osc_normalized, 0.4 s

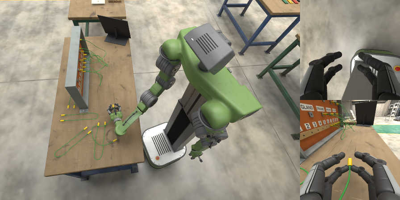R 432 -306 911, -6 -95 -31, -100 6 0, 22, tips 18 -19 146, 18 19 146, -18 8 143, -18 -10 144. L -146 274 571, -27 11 -96, 96 1 -27, 40, tips 18 28 147, 18 -28 147, -18 -28 147, -18 28 147. Base. Camera 485 329 2112, -26 -42 -87, -92 39 8

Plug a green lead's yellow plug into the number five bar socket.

[0.090, -0.338, 0.032, 0.141, 0.202, 0.029, 0.65, 0.000, 0.000, 0.000, 0.000, 0.000, 0.000, 0.000, 0.000, 0.000, 0.000, 0.000, 0.000, 0.000, 0.000, 0.000, 0.000, 0.000, 0.000, 0.36, 0.000, 0.000, 0.000, 0.000, 0.000, 0.000, 0.000, 0.000, 0.000, 0.000, 0.000, 0.000, 0.000, 0.000, 0.000]
